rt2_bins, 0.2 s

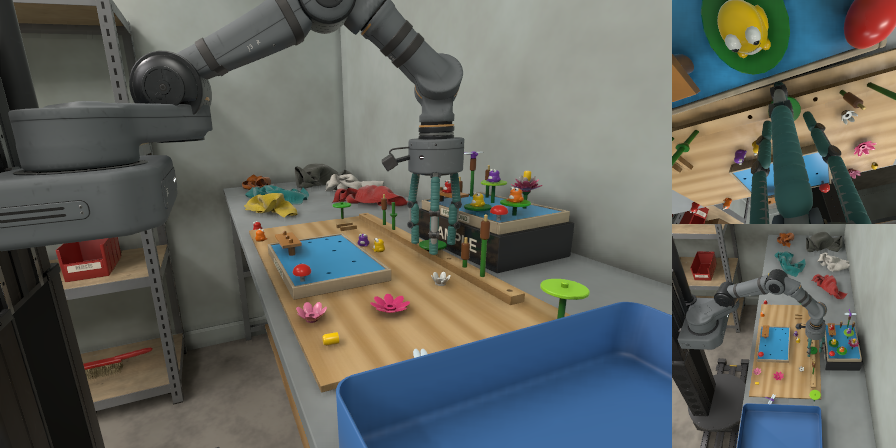R 620 15 42, -1 0 -100, 47 -88 0, 66. Base. Camera 220 -595 279, 30 92 -26, 95 -32 -5

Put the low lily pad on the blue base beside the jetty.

0 128 129 127 128 128 128 123 128 128 128
